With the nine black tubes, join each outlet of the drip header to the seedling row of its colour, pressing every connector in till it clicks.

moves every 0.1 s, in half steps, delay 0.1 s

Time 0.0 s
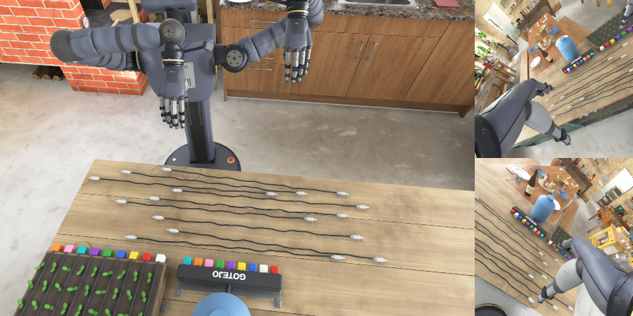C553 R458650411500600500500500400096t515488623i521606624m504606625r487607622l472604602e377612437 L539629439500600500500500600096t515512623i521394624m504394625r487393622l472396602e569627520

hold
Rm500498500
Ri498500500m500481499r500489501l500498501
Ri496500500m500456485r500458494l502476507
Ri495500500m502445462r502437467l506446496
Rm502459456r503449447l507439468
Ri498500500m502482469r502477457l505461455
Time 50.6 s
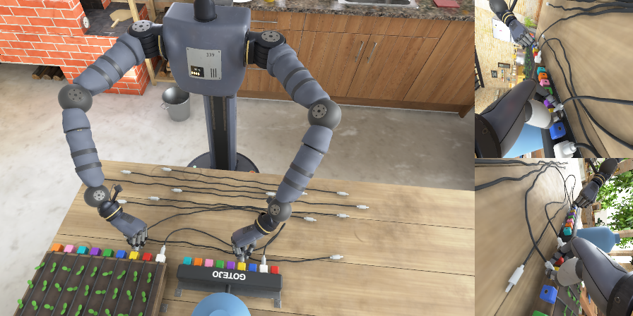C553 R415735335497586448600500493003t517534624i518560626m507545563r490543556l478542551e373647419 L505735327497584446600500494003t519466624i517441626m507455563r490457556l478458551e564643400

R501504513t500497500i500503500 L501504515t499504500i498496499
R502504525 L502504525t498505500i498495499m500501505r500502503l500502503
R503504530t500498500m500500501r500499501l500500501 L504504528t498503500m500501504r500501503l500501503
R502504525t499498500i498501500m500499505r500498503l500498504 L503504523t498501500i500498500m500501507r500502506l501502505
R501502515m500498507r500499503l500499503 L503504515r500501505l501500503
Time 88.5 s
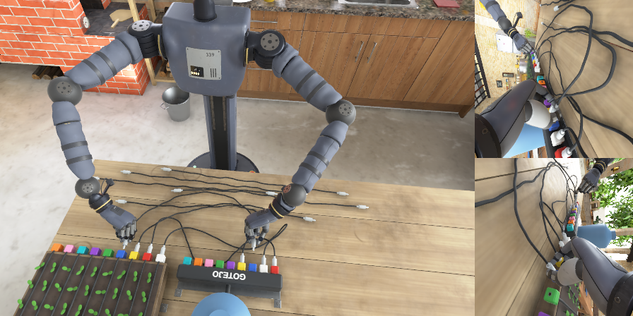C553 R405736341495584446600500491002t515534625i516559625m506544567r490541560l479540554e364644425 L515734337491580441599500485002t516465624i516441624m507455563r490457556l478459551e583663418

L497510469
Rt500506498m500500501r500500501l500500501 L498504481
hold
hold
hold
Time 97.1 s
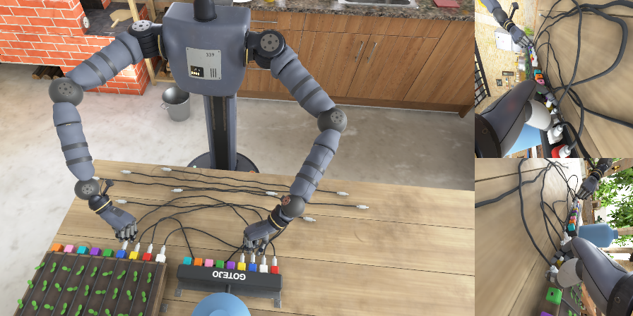C553 R404737342495585448600500491010t516530625i515565626m506544567r490542561l478540555e365644424 L515737332492580441599500486007t517469624i519438625m507456566r490458558l478459553e579666416

Rm500501504r500499505 Li497498500m499500506r500500504l500501503
Rm500500502l500500502 Lt499501500r500500502l500500502
Rt499505500i500494500m500499504l500501502 Lt499497500i499502500r500500504l500500503
Ri500493500 Lt499496500i500504500
R500500498t500505500i501492500 L500500498
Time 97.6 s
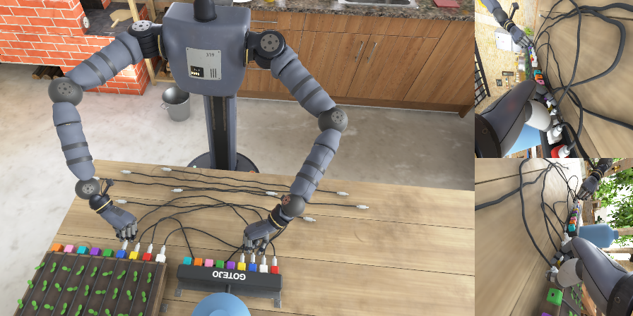C553 R405737342495585448600500491006t515532625i515562626m507543573r490540566l479539559e365644425 L515737332491580441599500486007t515469624i516437625m506457573r490460565l478461558e580666417

Rt500505500i501492500 Lt500497500i500504500
R500500498t500505500i501492499 Lt500497500i500504500
Rt500505500 Li500504500
Rt500503499i501495498 L500498500t500497500i501504500
R499498498t501508497i502489497m500500498r500500499l500500499 L500498498t500497500i501505500
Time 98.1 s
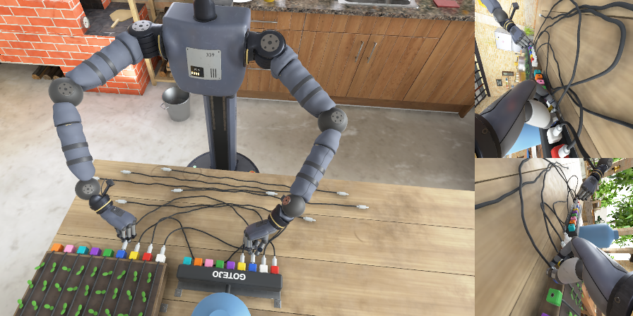C553 R405737342495585448600500491000t515537625i516555626m506543575r490540566l479539559e365644424 L515737332491580441599500486000t515464624i516442625m506457574r490460566l478461559e580666417

R499498496t501513495i503484494m500500497r500500497l500500497 L499498496t500497500i501505500
R498498491t501515495i503482494m500500497l501500497 L500498490t499500500i500501499
R497498485m500500497r500500497 L501498486t500495499i501506498r500500499
R496498481m500500497r500500497l501501498 L502500482t500489497i501512496m500500497r500500497l501499498
R495498478m500500497l500500498 L501500480t500486496i502515495
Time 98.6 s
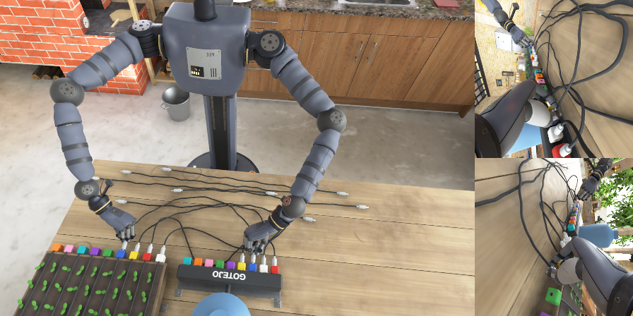C553 R405737341495585448600500491000t517537625i519552626m507543571r490540563l479539556e366644424 L515736331491581441599500486000t516463624i517445626m506457574r490460566l478461559e579666416

R495498478m500500497r500500497l500500498 L501500480m501500497r500500497l501500497
Rm500500497r500500497l500500498 Lm501500497r500500497l500500498
L503500480498500501500m500500497r500500497l500500498
Rm500500497r500501497l500501498 Lm500500497r500500497l500500498
L500500482
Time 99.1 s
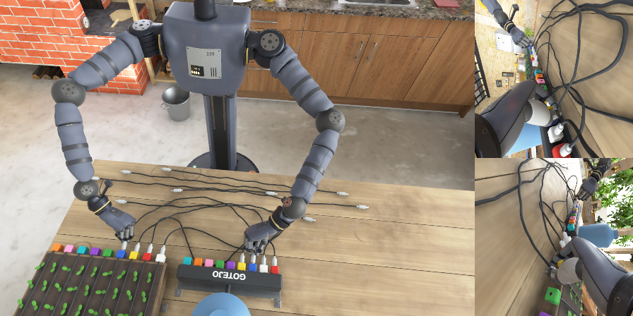C553 R404736341495586448600500491000t518537625i519552626m507543566r491540559l479540553e367645423 L515736331490581442599501485000t517462625i516445626m506457568r490460561l479460555e578667416

L500500482498498500500m500500497r500500497l500499498
R499500477m500501498r499501499l500501499 L499500479
R502500474 L500500475m500500497r500499498l500499498
R500500467 L501500469e487496487
R495500462m500501499r500502499 L502500464
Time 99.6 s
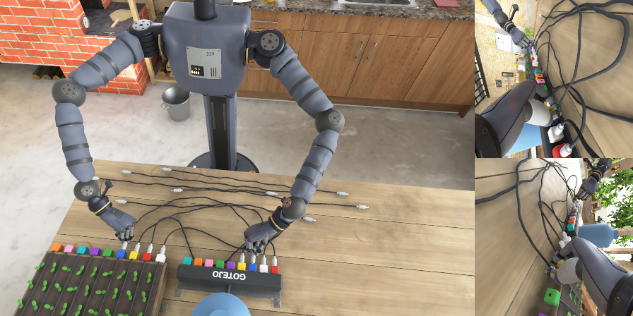C553 R405736340495586449600500491000t519537625i519552626m507544563r490542557l478541551e367645423 L515736330491581442599501485000t517462625i516446626m506457564r490459558l478459552e577667415

R492500457 L501500459m500499499r499499499l500499499
R490500456 L503502460
R491500461
R492500463 L504502464t498487495m500499499r500499499
R493500476 L504502476
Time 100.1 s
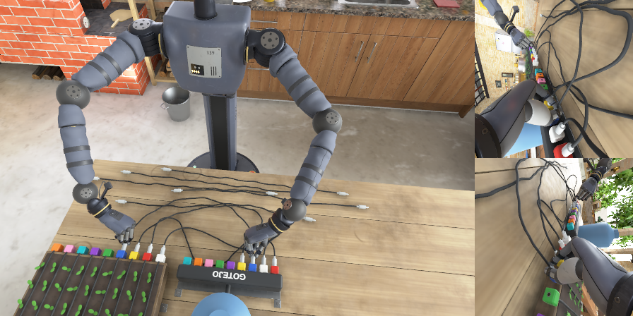C553 R405736339496586449600500492000t520536625i519552626m507545562r490543556l478541551e370647421 L515736329490581442599501484000t519462625i517445626m506456563r490458557l478458551e575667414

R496500489e483498510 L500502490
R499500498 L500502498
R500500502498502500500 L501500504
R500498502 L501500504
R500498500
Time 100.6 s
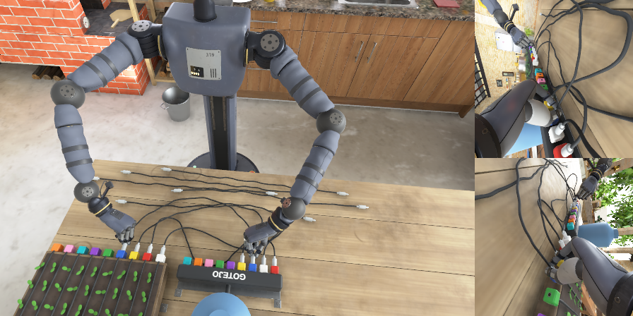C553 R405736339495585448600500491000t519537625i519552626m507545562r490543556l478541551e366645423 L515736330491580441599500486000t517462624i516445626m507455562r490458556l478458551e578666415

Lt499489496i502513495r500499500
Lt499493498i501509497
Lm500500501
Rt498510496i500490496m500499503r500499502l500500501 L500500500t499496498i501504498m500501503r500501502l500501501
Rt497500499i498502499m500498507r500499504l500499503 Lt499503499i500497499m500501504r500501504l501501503
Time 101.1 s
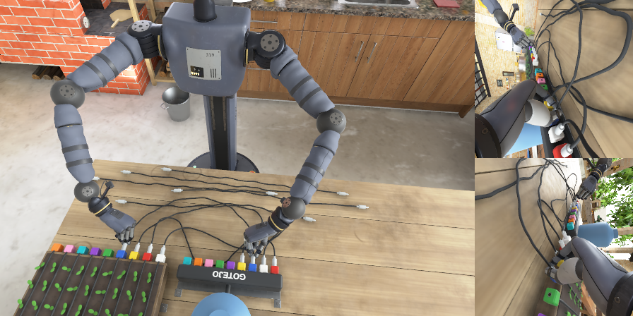C553 R405736339495585448600500491000t518537625i518552626m507545563r490543556l478541551e366645424 L515736330491580441599501486000t516463624i516445626m507455564r490457556l478458551e578666416

Rt497493500i498511500m500500508r500496507l501498507 Lt499508500i499492500m500501509r500502505l501503506
Rt497493500i498512499m500500509r500498507l500499504 L500498500t499508501i499491500r500501504l501502507
Rt497493500i498512499r500499505
Ri498505500r500501503l500500502 Lt500502500m500500502r500500502
Rt500499500i500501501r500500502 Li500499500m500500502r500500502
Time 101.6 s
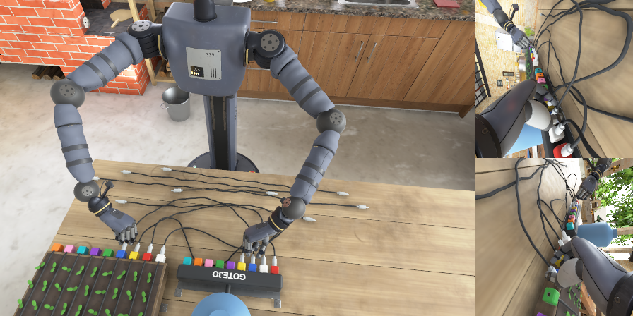C553 R405736339495585448600500491011t515529625i515565625m507544574r490540565l478540556e366645424 L515736330491580441599501486010t515471625i515436625m507456573r490459562l479461559e578666416

Rt500501500 Lr500500502
Ri500498500l500500501 Lr500500502
R501496502 L500496502
R501482504 L501484504r500501502
R500468508500502500500 L503468507
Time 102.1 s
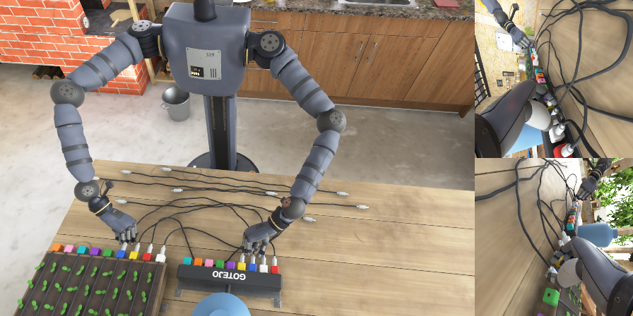C553 R405736339495585448600500491010t515529625i515564626m507544574r490540566l478540559e366645424 L515736330491580441599501486010t515470624i515435626m507456574r490459565l479461559e578666416

R499458514500508500500l501499501 L506456512500494498500
R497458522499514498500 L510452517501486496500
R494462525495524497500 L519458523503478497500e533438508
R491472529495532497500 L526466529505470497500
R493480531495536497500 L534476531505466497500
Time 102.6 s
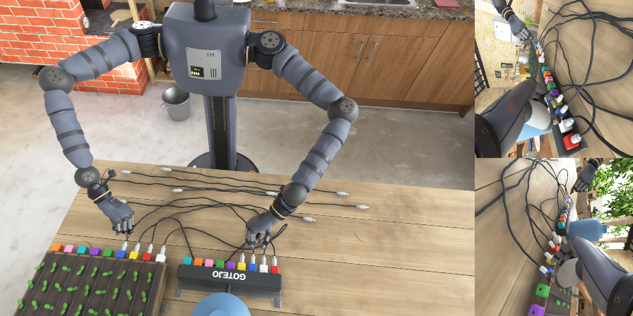C553 R404726344489584447597498477010t515529625i515564626m507544574r490540566l479539560e360636428 L518725334500581441600498498010t515470624i515435626m507456574r490460566l479461559e585655417

R490486535493536496500 L537486533507466497500e529460523
R489492537492536498500 L540496532507466497500e528492531
R487496538494536499500 L542500530505464497500
R487498536494536499500 L545502529505464497500
R487502536496536499500 L545502527504464499500
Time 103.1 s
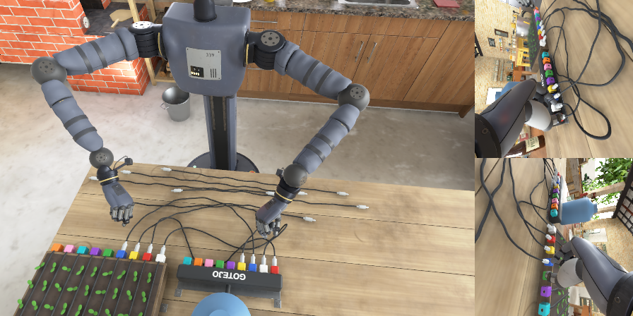C553 R401723354473581448584493446010t515529625i515564626m507544574r490540566l479539560e352634437 L530723343520583448596495529010t515470624i515435626m507456574r490460566l479461559e593647424

R487504536496538499500e484528523 L545502527502464499500e510506519
R485504536498538501500e487530520 L545502529502464500500e519506533
R485504538498536501500e493526513 L545502529502464500500
R487502536498536501500e497516505 L546504531500464500500
R487502536500536502500e503510497 L545502529498464500500
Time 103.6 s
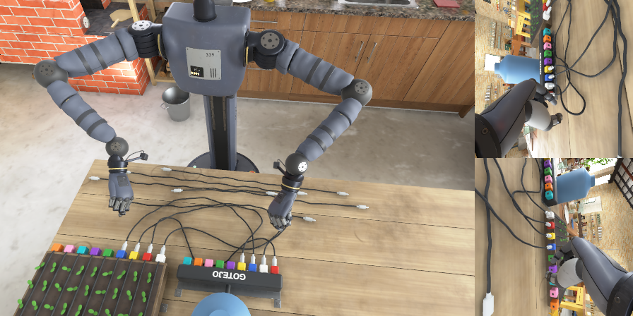C553 R397724364457580458561491421010t515529625i515564626m507544574r490540566l479539560e348640442 L542723351536584460581493558010t515470624i515435626m507456574r490460566l479461559e598650433

R487502536501536502500 L545504529500466502500
R485506536502538500500 L545504529498466501500
R486506534504538501500 L545504529496464501500
R486506532504536501500 L545504529496464501500
R486508534504536499500 L545506529496466499500
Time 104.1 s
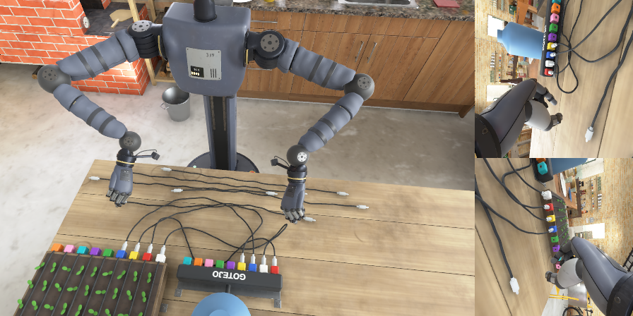C553 R392724374445580476531493405010t515529625i515564626m507544574r490540566l479539560e349644441 L555724359546584471558497582010t515470624i515435626m507456574r490460566l479461559e602649441

R486514532504536499500 L543512529494466499500
R487520528504536499500e516518483 L541518526494466499500
R489526522505538497500e519518480 L534528522494466499500
R490532516505536497500 L527538517494468499500
R494536509504526499500 L514542510497478497500
